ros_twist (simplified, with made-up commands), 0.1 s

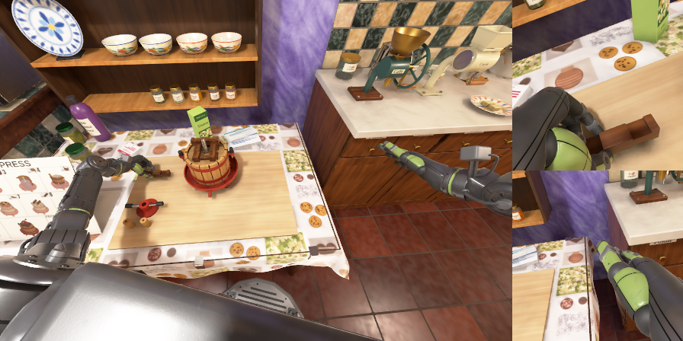R 460 -240 285, 7 67 -74, 99 -10 1, 28, tips 55 104 74, 26 141 100, 5 154 102, -18 145 97, -40 123 85. L 472 575 45, 12 -33 -93, -94 -33 -1, 6, tips 15 -32 124, 16 -64 125, 6 -44 70, -10 -40 62, -21 -39 56. Base. Camera 96 18 674, 61 14 -78, 22 -98 0

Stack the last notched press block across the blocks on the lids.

right_twist: {linear: {x: 0.000, y: 0.000, z: 0.000}, angular: {x: 0.00, y: 0.00, z: 0.00}}
right_gripper: {position: 0.028}
right_thumb: {thumb_x: 0.000, thumb_y: 0.000, thumb_z: 0.000}
right_index: {index_x: 0.000, index_y: 0.000, index_z: 0.000}
right_middle: {middle_x: 0.000, middle_y: 0.000, middle_z: 0.000}
right_ring: {ring_x: 0.000, ring_y: 0.000, ring_z: 0.000}
right_little: {little_x: 0.000, little_y: 0.000, little_z: 0.000}
left_twist: {linear: {x: 0.002, y: -0.023, z: 0.186}, angular: {x: 0.00, y: 0.01, z: -0.08}}
left_gripper: {position: 0.000}
left_thumb: {thumb_x: 0.000, thumb_y: 0.000, thumb_z: 0.000}
left_index: {index_x: 0.000, index_y: 0.000, index_z: 0.000}
left_middle: {middle_x: 0.000, middle_y: 0.000, middle_z: -0.015}
left_ring: {ring_x: 0.001, ring_y: 0.001, ring_z: -0.014}
left_little: {little_x: 0.000, little_y: 0.000, little_z: 0.000}
cmd_vel: {linear: {x: 0.000, y: 0.000}, angular: {z: 0.00}}
